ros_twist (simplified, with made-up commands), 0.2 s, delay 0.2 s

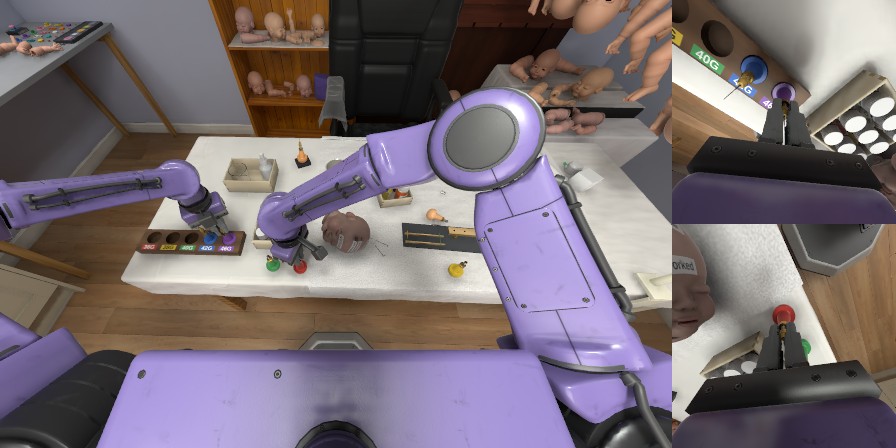R 364 107 84, 0 0 -100, -93 36 0, 10. L 454 337 88, 0 0 -100, 49 -87 0, 10. Base. Head 0 58. Camera 116 -1 653, 53 0 -85, 0 -100 0

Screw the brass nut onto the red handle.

right_twist: {linear: {x: 0.000, y: 0.000, z: 0.000}, angular: {x: 0.01, y: 0.00, z: -1.93}}
right_gripper: {position: 0.000}
left_twist: {linear: {x: 0.003, y: 0.000, z: 0.000}, angular: {x: -0.01, y: -0.03, z: -1.13}}
left_gripper: {position: 0.000}
cmd_vel: {linear: {x: 0.000, y: 0.000}, angular: {z: 0.00}}
head: {pan: 0.00, tilt: 0.00}
